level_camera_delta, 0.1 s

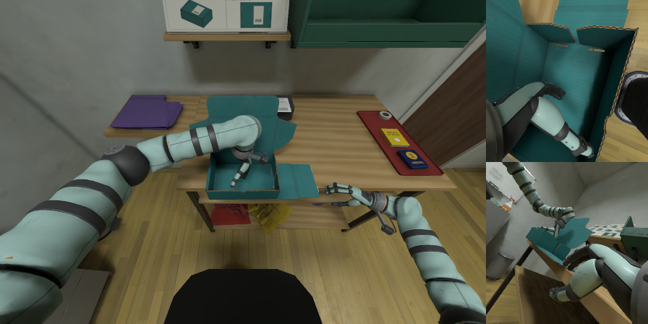R 316 540 247, -74 65 16, -55 -72 42, 46, tips 13 9 104, 18 67 105, 3 68 105. L -17 486 287, -36 75 -56, -31 -66 -69, 81, tips 13 15 101, 18 -94 101, 3 -94 103. Base. Head 0 43. Camera 1313, 0 80 60, 100 0 0

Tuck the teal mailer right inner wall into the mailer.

R499501501499500500499t500502500i500500500m500500500 L497509497495500503500t500500500i501500500m500487496 B500500500
